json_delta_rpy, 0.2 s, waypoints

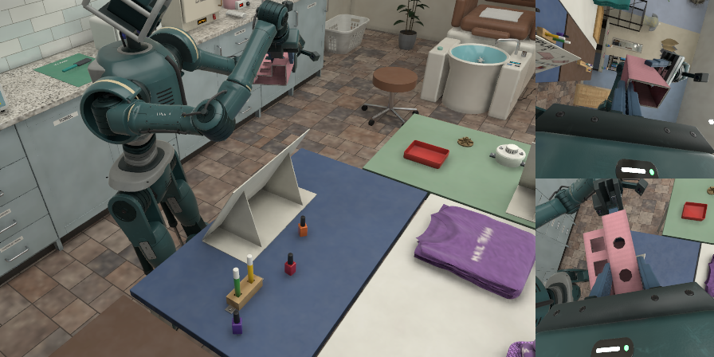R 461 47 1342, 1 63 -78, 100 1 1, 42. L 455 129 1289, 1 -100 0, -1 0 100, 2. Base. Camera 677 -1217 1841, -17 79 -59, 98 19 -2

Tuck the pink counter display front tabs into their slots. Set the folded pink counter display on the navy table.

{"right": {"position": {"x": -0.7, "y": 0.3, "z": -0.3}, "rotation": {"roll": 0.0, "pitch": 0.1, "yaw": 0.4}, "grip": 0.33}, "left": {"position": {"x": 1.4, "y": 0.0, "z": 0.2}, "rotation": {"roll": -0.2, "pitch": 0.3, "yaw": 0.4}, "grip": 0.00}, "base": {"forward": -1.6, "left": -20.1, "turn_left": 3.0}}
